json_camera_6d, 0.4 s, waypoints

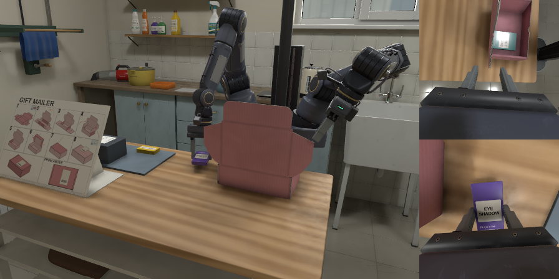R -30 64 1243, -4 99 15, -99 -6 13, 57. L 309 -16 911, -41 77 48, 43 -31 85, 45. Base. Camera 498, 1 -95 -32
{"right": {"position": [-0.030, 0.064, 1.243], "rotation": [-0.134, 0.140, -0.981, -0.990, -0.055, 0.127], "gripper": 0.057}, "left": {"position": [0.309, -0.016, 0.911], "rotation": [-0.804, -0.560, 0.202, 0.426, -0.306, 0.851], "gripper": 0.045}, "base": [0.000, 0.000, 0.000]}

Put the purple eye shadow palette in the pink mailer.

{"right": {"position": [-0.014, 0.022, 1.214], "rotation": [-0.205, 0.137, -0.969, -0.978, -0.078, 0.195], "gripper": 0.047}, "left": {"position": [0.309, -0.016, 0.911], "rotation": [-0.804, -0.560, 0.201, 0.427, -0.306, 0.851], "gripper": 0.045}, "base": [0.000, 0.000, 0.000]}
